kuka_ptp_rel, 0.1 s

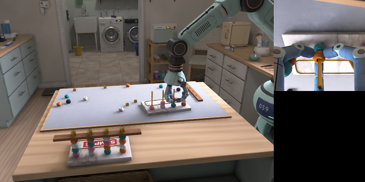R joints 14 43 81 2 51 26, 572 -142 54, 1 0 -100, 75 -66 1, 19, tips 0 -18 132, 15 8 132, -15 8 132. Torso joints 317. Base. Camera 1140 684 516, -39 -84 -38, -91 43 -1

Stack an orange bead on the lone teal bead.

PTP_REL {A1 0.03, A2 0.24, A3 -0.04, A4 0.01, A5 -0.20, A6 -0.04}
GRIP(3.9)
